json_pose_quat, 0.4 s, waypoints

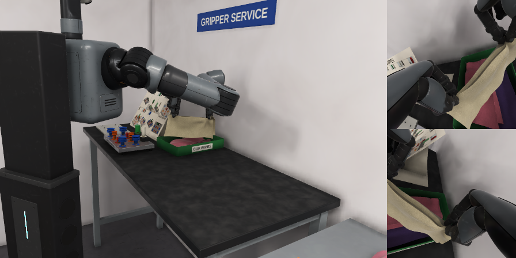R 646 -263 179, 2 2 -100, 94 34 2, 0, tips 16 36 122, 24 48 124, 6 48 121, -14 43 56. L 599 -99 176, 1 0 -100, -100 -2 -1, 0, tips 18 -37 122, 24 -52 125, 6 -48 124, -14 -42 56. Base. Camera -694 -726 452, 90 36 -24, 38 -92 4
{"right": {"position": [0.646, -0.263, 0.179], "rotation": [0.000, 0.573, 0.819, 0.014], "gripper": 0.000, "thumb": [0.016, 0.036, 0.122], "index": [0.024, 0.048, 0.124], "middle": [0.006, 0.048, 0.121], "ring": [-0.014, 0.043, 0.056]}, "left": {"position": [0.599, -0.099, 0.176], "rotation": [0.000, -0.713, 0.701, -0.004], "gripper": 0.000, "thumb": [0.018, -0.037, 0.122], "index": [0.024, -0.052, 0.125], "middle": [0.006, -0.048, 0.124], "ring": [-0.014, -0.042, 0.056]}, "base": [0.000, 0.000, 0.000]}

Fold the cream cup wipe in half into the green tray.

{"right": {"position": [0.646, -0.266, 0.178], "thumb": [0.021, 0.063, 0.109], "index": [0.023, 0.030, 0.116], "middle": [0.006, 0.040, 0.116], "ring": [-0.013, 0.043, 0.056]}, "left": {"position": [0.598, -0.101, 0.177], "rotation": [0.001, -0.713, 0.701, -0.003], "thumb": [0.021, -0.067, 0.108], "index": [0.022, -0.032, 0.116], "middle": [0.006, -0.032, 0.114], "ring": [-0.013, -0.042, 0.057]}, "base": [0.000, 0.000, 0.011]}
